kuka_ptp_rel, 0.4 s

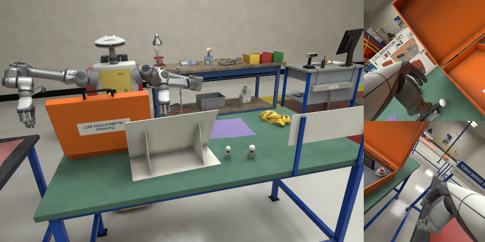R joints 37 104 -36 107 -90 51 -156, 539 -453 161, 0 0 -100, 100 0 0, 36, tips 14 25 134, 25 76 135, 6 77 135, -11 43 71. L joints 51 66 -41 126 54 -84 61, 626 265 144, 1 0 -100, -100 6 -1, 53, tips 13 -16 134, 26 -86 135, 7 -85 135, -11 -43 71. Torso joints 630. Base. Camera 1903 123 630, -91 18 -38, 21 98 -5

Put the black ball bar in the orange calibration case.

R: PTP_REL {A1 0.05, A2 -0.16, A3 -0.01, A4 -0.13, A5 -0.06, A6 0.10, A7 -0.06}
R: GRIP(35.9)
L: PTP_REL {A1 -9.40, A2 5.13, A3 2.38, A4 -1.67, A5 -2.54, A6 7.81, A7 -2.25}
L: GRIP(53.6)
